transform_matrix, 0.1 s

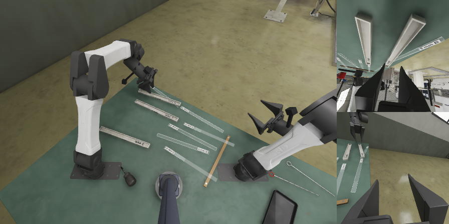R 292 -374 932, 81 54 -21, 58 -69 45, 75. L 466 104 863, -16 -62 -76, 96 -29 4, 38. Camera -88 1 1435, 58 1 -82, 1 -100 0
right matrix: -0.099 0.575 0.812 0.292 0.482 -0.686 0.545 -0.374 0.871 0.445 -0.209 0.932; gripper: 0.075
left matrix: 0.243 0.956 -0.161 0.466 0.725 -0.290 -0.625 0.104 -0.644 0.036 -0.764 0.863; gripper: 0.038

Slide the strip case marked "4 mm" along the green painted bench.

left matrix: 0.296 0.928 -0.228 0.471 0.721 -0.373 -0.584 0.094 -0.627 0.008 -0.779 0.855
